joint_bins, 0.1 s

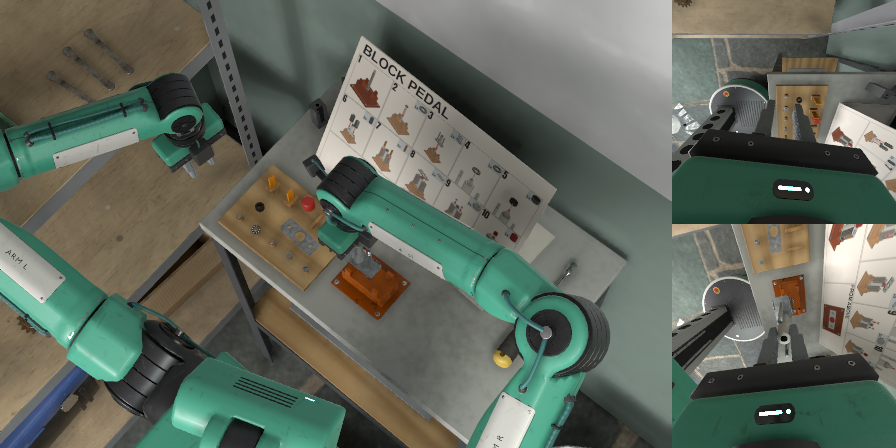R joints 117 -7 -100 90 -63 77 2, 434 185 222, 1 1 -100, 100 0 1, 18. L joints 21 109 -22 123 105 -80 105, 389 496 183, 1 0 -100, 98 -18 1, 27. Torso joints 605. Base. Camera -24 -319 1857, 26 31 -91, 65 -75 -7

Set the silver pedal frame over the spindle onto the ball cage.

127 128 127 125 128 129 125 0 128 128 128 128 128 128 128 62 128 128 128 128
